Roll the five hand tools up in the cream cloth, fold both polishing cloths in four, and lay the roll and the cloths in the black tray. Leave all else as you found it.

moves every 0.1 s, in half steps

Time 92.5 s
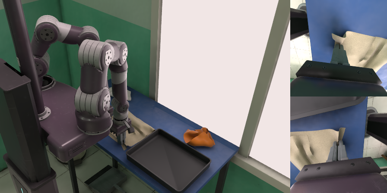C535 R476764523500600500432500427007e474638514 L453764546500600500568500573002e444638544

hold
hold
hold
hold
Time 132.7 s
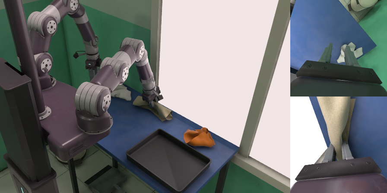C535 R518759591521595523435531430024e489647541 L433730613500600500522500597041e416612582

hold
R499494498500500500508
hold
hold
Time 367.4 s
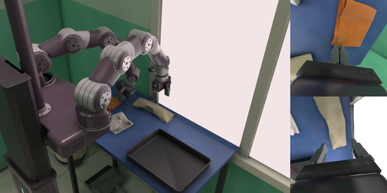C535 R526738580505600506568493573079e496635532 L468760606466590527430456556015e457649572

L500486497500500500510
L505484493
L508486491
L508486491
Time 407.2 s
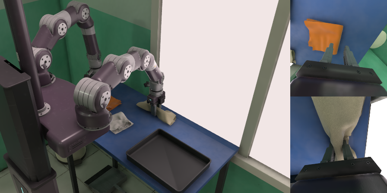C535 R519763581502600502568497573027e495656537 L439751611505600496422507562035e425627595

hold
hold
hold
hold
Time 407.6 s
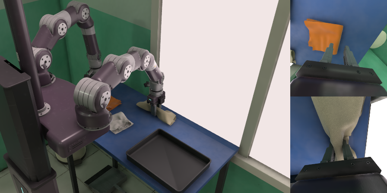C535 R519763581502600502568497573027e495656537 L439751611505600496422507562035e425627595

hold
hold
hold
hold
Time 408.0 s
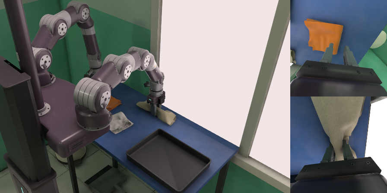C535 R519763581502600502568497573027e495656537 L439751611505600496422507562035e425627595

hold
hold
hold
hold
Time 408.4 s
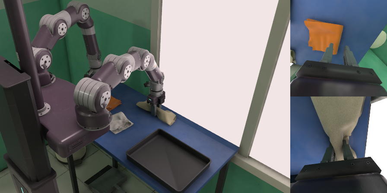C535 R519763581502600502568497573027e495656537 L439751611505600496422507562035e425627595

hold
hold
hold
hold
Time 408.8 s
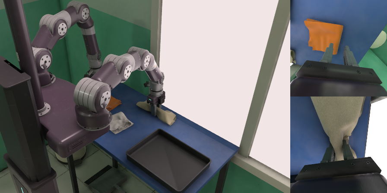C535 R519763581502600502568497573027e495656537 L439751611505600496422507562035e425627595

hold
hold
hold
hold
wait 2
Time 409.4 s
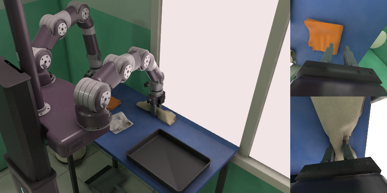C535 R519763581502600502568497573027e495656537 L439751611505600496422507562035e425627595

hold
hold
hold
hold
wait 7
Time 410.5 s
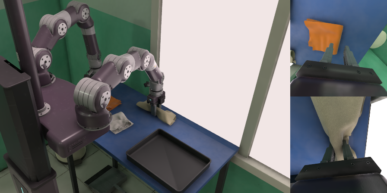C535 R519763581502600502568497573027e495656537 L439751611505600496422507562035e425627595

hold
hold
hold
hold
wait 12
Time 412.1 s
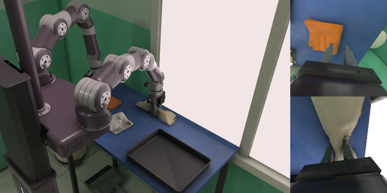C535 R519763581502600502568497573027e495656537 L439751611505600496422507562035e425627595

hold
hold
hold
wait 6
R500490497
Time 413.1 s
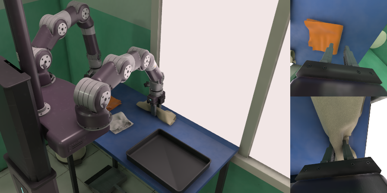C535 R519763581502600502568497573027e495656537 L439751611505600496422507562035e425627595

R500476497
R500454497498500501500
R498436494497500502490
R500428490498500501490
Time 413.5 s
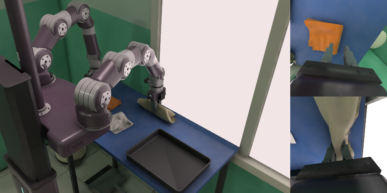C535 R519755581501600501568498573021e495648537 L439751611505600496422507562035e424627595

R502426483498500501490
R504426476498500501490
R504428469498500501490
R506430462
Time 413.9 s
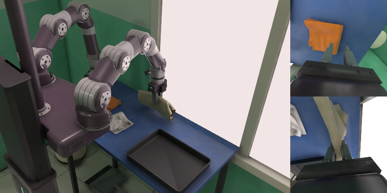C535 R520740576501600501568499573021e495634533 L439751611505600496422507562035e424627595

R507436457
R507448447497500502500
R506458439
R506474429495500504500
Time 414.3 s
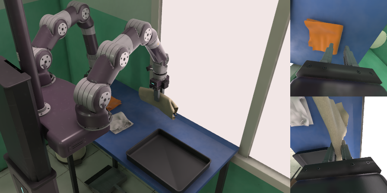C535 R522729566500600500568500573021e496621526 L439751611505600496422507562035e424627595

R505486425495500504500
R505494425497500505500
R504496424495500504500
R504496424495500504500
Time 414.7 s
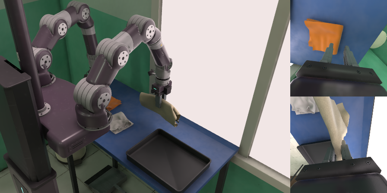C535 R523728550497600497568504573021e499615519 L439751611505600496422507562035e424627595

R505496425495500504500
R503496426495500504500
R503496426495500504500
R504496424495500504500
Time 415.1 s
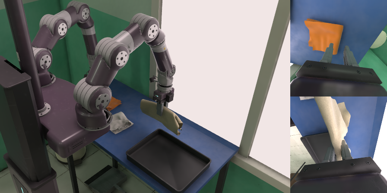C535 R524728536495600495568507573021e502611512 L439751611505600496422507562035e424627595

R504496424495500504500
R505496425497500502500
R505498425495500504500
R503498426495500504500
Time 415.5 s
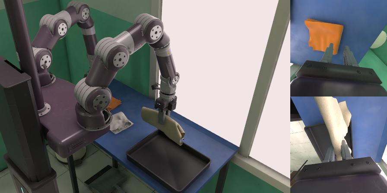C535 R525728518492599492568511573021e505609504 L439751611505600496422507562035e425627595

R503496426495500504500
R505496425494500502500
R502500425494500502500
R501508426497500502500
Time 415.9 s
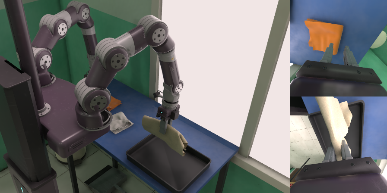C535 R526728504490599489568515572021e509608495 L439751611505600496422507562035e425627595

R499516430497500502500
R496528437
R495534448
R494528464
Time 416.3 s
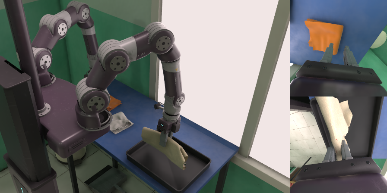C535 R526735488488599488567517572021e514611488 L439751611505600496422507562035e425627595

R496518478
R494508489
R498500497
hold
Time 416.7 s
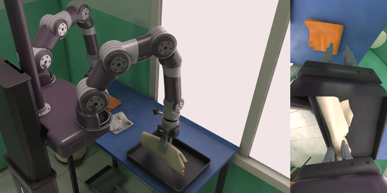C535 R525738485488599488568517572021e516614487 L439751611505600496422506562035e425627595

hold
hold
hold
R497496500
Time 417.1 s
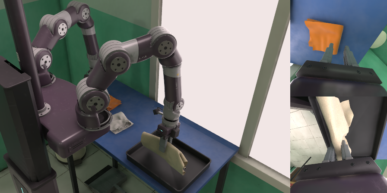C535 R525738485488599488568517572021e516614487 L439751611505600496422506562035e425627595

hold
hold
hold
hold
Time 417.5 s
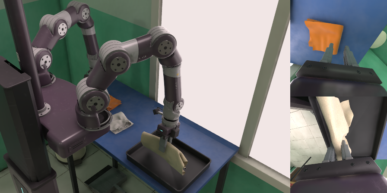C535 R525738485488599488568517572021e515614487 L439751611505600496422506562035e425627595

hold
hold
hold
hold
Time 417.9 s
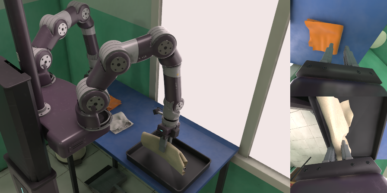C535 R525738485488599488568517572021e515614487 L439751611505600496422506562035e425627595

hold
hold
hold
hold
hold
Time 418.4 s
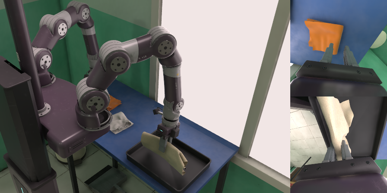C535 R525738485488599488568517572021e516614487 L439751611505600496422506562035e425627595

hold
hold
hold
hold
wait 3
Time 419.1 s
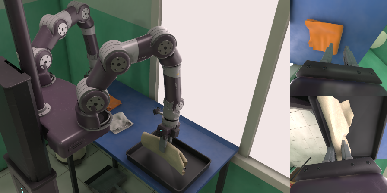C535 R525738485488599488568517572021e515614487 L439751611505600496422506562035e425627595

hold
hold
hold
hold
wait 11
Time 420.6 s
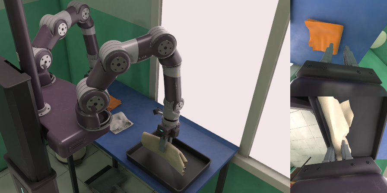C535 R525738485488599488568517572021e515614487 L439751611505600496422506562035e425627595

hold
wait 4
R496498498498500501500
R496498498494500505500
R495498497490500510500
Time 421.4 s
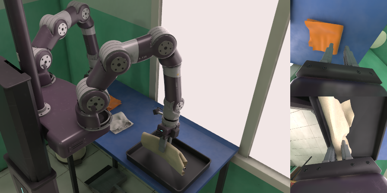C535 R525738485487598486567520571021e516614488 L439751611505600496422506562035e425627595

R492500493487500513500
R494502492485498514500
R492502493484498515500
R493500495482500516500
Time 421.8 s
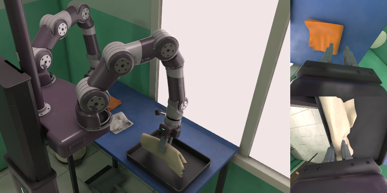C535 R524739484477594475564534569021e518618491 L439751611505600496422506562035e425627595

R498502497483500514500
R502506503487500510500
R509510511494500505500
R514514517
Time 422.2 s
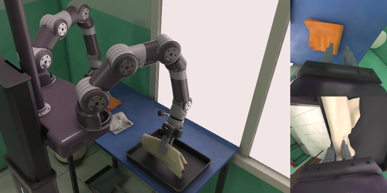C535 R524740485469589466561546565021e521624495 L439751611505600496422506562035e425627595

R518516519502500499500
R520516522503500498500
R520516522503500498500
R520514522503500498500
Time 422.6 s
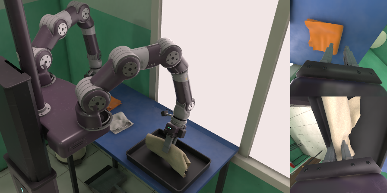C535 R529745490470590467561544565021e522629497 L439751611505600496422506562035e425627595

R520514522505500496500
R521516524508500494500
R523516526510500490500
R523514526511500489500
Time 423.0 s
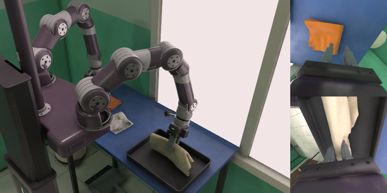C535 R534749495474592472563539567021e523633499 L439751611505600496422506562035e425627595

R523514526511500489500
R524514524511500489500
R520514522513500490500
R515510516509500493500
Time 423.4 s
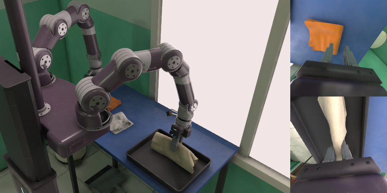C535 R539752500480596478565529570021e523635500 L439751611505600496422506562035e425627595

R510504510505500493500
R504502505
R498500501502500499500
hold
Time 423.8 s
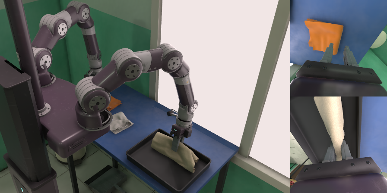C535 R540754502484597482566524571021e524635500 L439751611505600496422506562035e425627595

hold
hold
hold
hold
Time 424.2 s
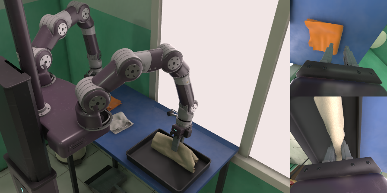C535 R540754502483597482566524571021e524635500 L439751611505600496422506562035e425627595

hold
hold
hold
hold
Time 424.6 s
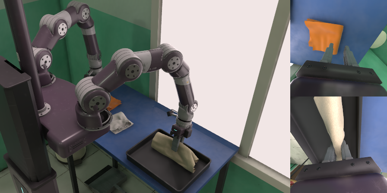C535 R540754502483597482566524571021e524635500 L439751611505600496422506562035e425627595

hold
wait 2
R500498500502500499500
R502498503
R505496506503500498500
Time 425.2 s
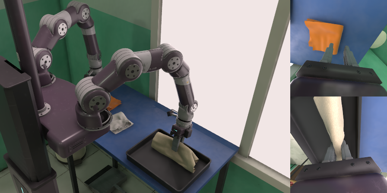C535 R541754503484597483566524571021e524635500 L439751611505600496422506562035e425627595

R508496507505500496500
R508498507505500496500
R506500508506502495500
R506502508507502492500
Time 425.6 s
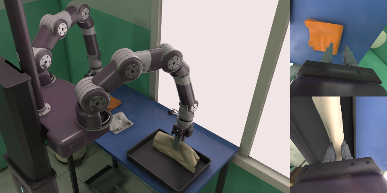C535 R543754504487598486567519572021e524635499 L439751611505600496422506562035e425627595

R504502505507500492500
R500504500508500494500
R498508497508500494500
R495508497506500495500
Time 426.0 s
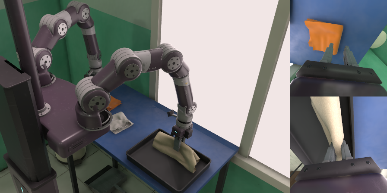C535 R543755505492599491568512572021e523634498 L439751611505600496422507562035e425627595

R495508497505500493500
R495508497505500493500
R495506497505500496500
R498504497505500496500
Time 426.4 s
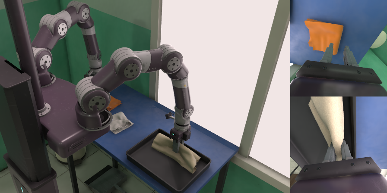C535 R543757504495600495568507573021e523635497 L439751611505600496422507562035e425627595

R499504498
R499498498498500501500
hold
hold
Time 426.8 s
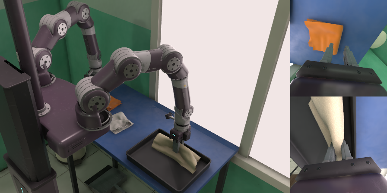C535 R543757504496600495568507573021e524635497 L439751611505600496422507562035e425627595

hold
hold
hold
hold
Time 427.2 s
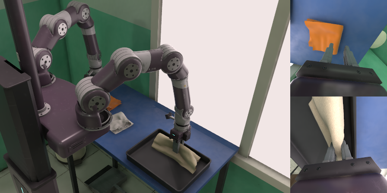C535 R543757504496600495568507573021e523635497 L439751611505600496422507562035e425627595

hold
hold
hold
hold
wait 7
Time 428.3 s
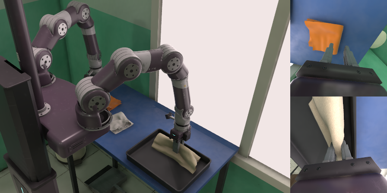C535 R543757504495600495568507573021e524635497 L439751611505600496422506562035e425627595

hold
hold
hold
hold
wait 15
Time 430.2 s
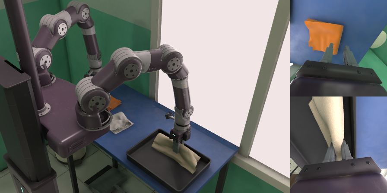C535 R543757504495600495568507573021e524635497 L439751611505600496422506562035e425627595

hold
hold
hold
hold
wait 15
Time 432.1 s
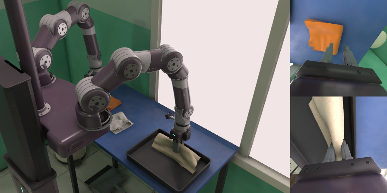C535 R543757504496600495568507573021e524635497 L439751611505600496422506562035e425627595

hold
hold
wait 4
R497500500502500499510
R497500500502500499506
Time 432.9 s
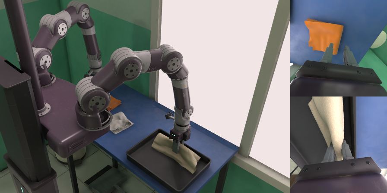C535 R543757504496600496568506573024e523635497 L439751611505600496422506562035e425627595

hold
R499498498
hold
hold
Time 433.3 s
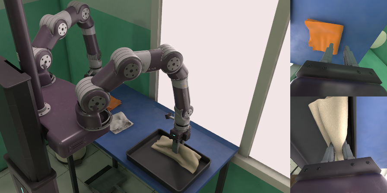C535 R543757504496600496568506573027e523635497 L439751611505600496422506562035e425627595

hold
hold
hold
hold
hold
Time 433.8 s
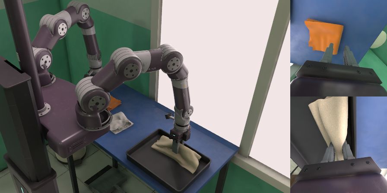C535 R543757504496600496568506573027e523635497 L439751611505600496422506562035e425627595

hold
hold
hold
hold
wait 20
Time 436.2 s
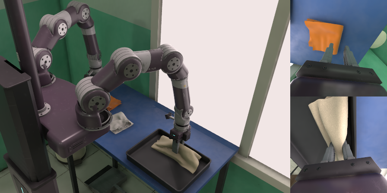C535 R543757504496600496568506573027e523635497 L439751611505600496422506562035e425627595

hold
hold
hold
hold
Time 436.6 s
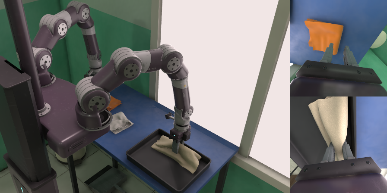C535 R543757504496600496568506573027e523635497 L439751611505600496422506562035e425627595

hold
hold
hold
hold
